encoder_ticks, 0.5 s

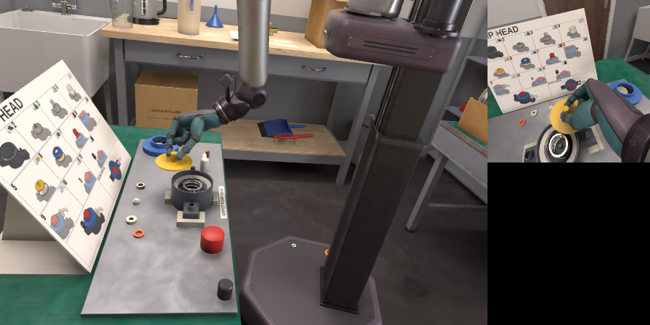R joints -38 82 -3 108 6 -66 64, 446 289 114, 18 69 -70, 97 -24 0, 4, tips 16 33 124, 16 59 126, 7 45 63, -10 42 57, -22 42 52. Torso joints 881. Camera 199 975 512, 11 -87 -49, -97 -19 12
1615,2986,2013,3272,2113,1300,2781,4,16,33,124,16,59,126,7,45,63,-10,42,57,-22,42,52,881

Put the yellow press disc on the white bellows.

1559,3019,2061,3294,2173,1242,2748,0,17,40,122,17,52,123,7,45,63,-10,43,56,-21,42,52,881
